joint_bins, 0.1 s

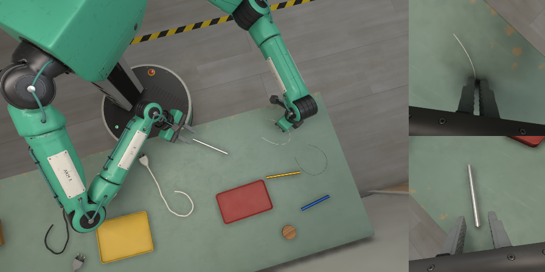R joints 42 41 -88 135 1 -91 -96, 432 -117 867, 68 6 -73, 9 -100 1, 34. L joints 62 14 -68 55 -119 86 -160, 724 122 812, -2 -1 -100, 29 96 -2, 8. Torso joints 680. Camera 566 -242 1824, -9 16 -98, 87 49 0

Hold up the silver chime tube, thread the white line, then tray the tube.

128 128 128 128 128 128 128 78 128 128 128 128 128 128 128 21 128
